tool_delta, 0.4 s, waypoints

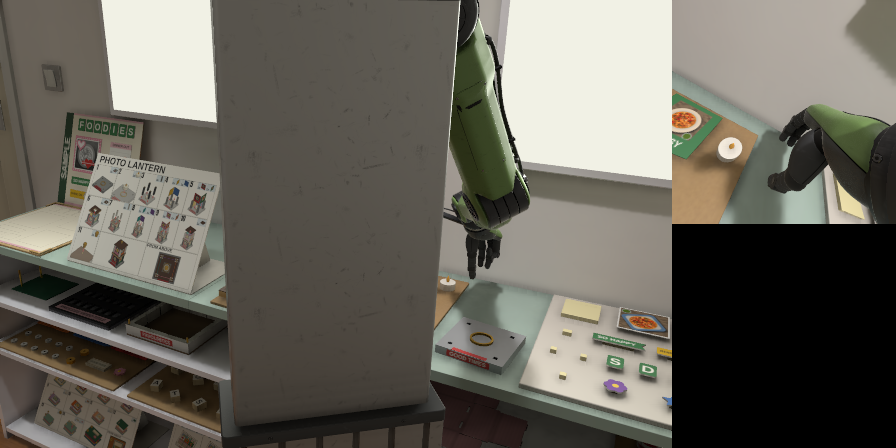R 345 603 1324, 3 100 0, 56 -2 83, 54, tips 15 12 124, 23 81 125, 6 81 125, -10 40 66. Base. Camera 685, 0 35 94, 100 -1 0

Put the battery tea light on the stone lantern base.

R498500499500500500499t500500500i500500500m500499500r500500500 B500500560
